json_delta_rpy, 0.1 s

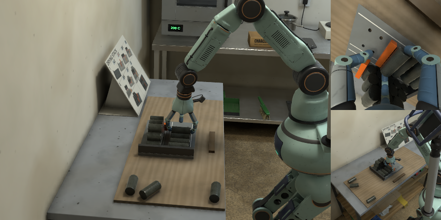R 471 11 74, 6 -15 -99, -4 99 -15, 79, tips 0 -41 146, 49 25 147, -42 21 146. Base. Camera 374 1714 993, 9 -89 -44, -99 -10 2

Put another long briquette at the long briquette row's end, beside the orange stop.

{"arm": {"position": {"x": 0.4, "y": 0.1, "z": -3.0}, "grip": 0.45}}
